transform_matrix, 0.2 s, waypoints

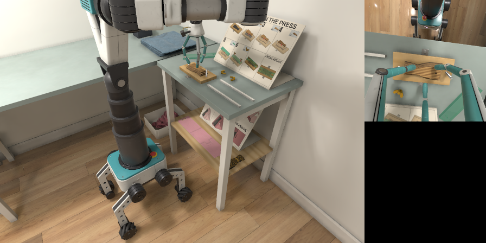R 429 -24 863, -1 1 -100, 43 90 1, 60, tips 0 -37 199, 31 18 200, -32 18 200. Base. Camera -246 -922 1382, 41 65 -63, 82 -57 -5
matrix: -0.902 0.431 -0.010 0.429 0.430 0.903 0.012 -0.024 0.015 0.007 -1.000 0.863; gripper: 0.060; thumb: 0.000 -0.037 0.199; index: 0.031 0.018 0.200; middle: -0.032 0.018 0.200
base: 0.000 0.000 0.000

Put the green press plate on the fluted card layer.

matrix: -0.904 0.428 -0.013 0.465 0.428 0.904 0.011 0.016 0.016 0.005 -1.000 0.885; gripper: 0.083; thumb: 0.000 -0.049 0.199; index: 0.042 0.024 0.200; middle: -0.041 0.024 0.200
